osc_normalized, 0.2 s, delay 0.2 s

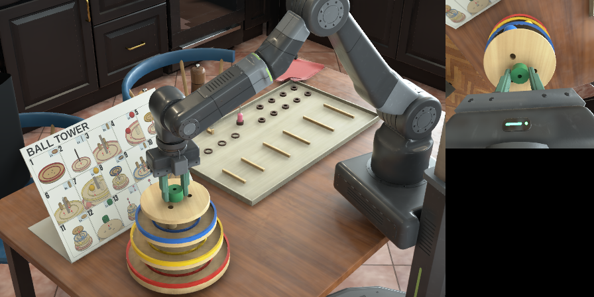R 121 603 204, 0 0 -100, 2 -100 0, 37. Base. Camera -1066 1063 1152, 75 -37 -55, -44 -90 -1

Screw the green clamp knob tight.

[0.000, 0.002, 0.000, -0.001, -0.002, -0.653, 0.50, 0.000, 0.000, 0.000]
